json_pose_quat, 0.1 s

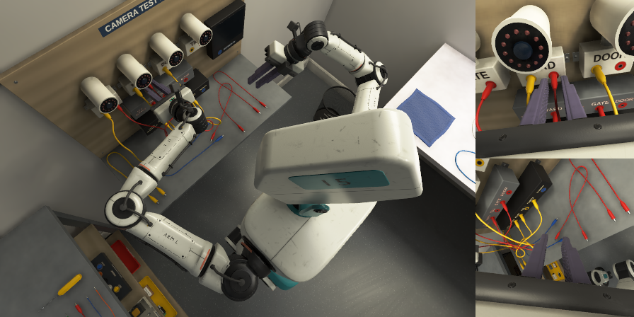R 451 -237 274, 40 42 -82, -58 -58 -57, 26. L 671 46 283, 94 1 -35, 1 -100 -1, 24. Base. Camera 107 223 1038, 22 -27 -94, -69 -72 4
{"right": {"position": [0.451, -0.237, 0.274], "rotation": [0.281, -0.883, 0.360, -0.109], "gripper": 0.026}, "left": {"position": [0.671, 0.046, 0.283], "rotation": [0.004, -0.820, -0.001, -0.572], "gripper": 0.024}, "base": [0.000, 0.000, 0.000]}

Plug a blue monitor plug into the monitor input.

{"right": {"position": [0.448, -0.234, 0.271], "rotation": [0.283, -0.880, 0.365, -0.107]}, "left": {"position": [0.667, 0.046, 0.284]}}
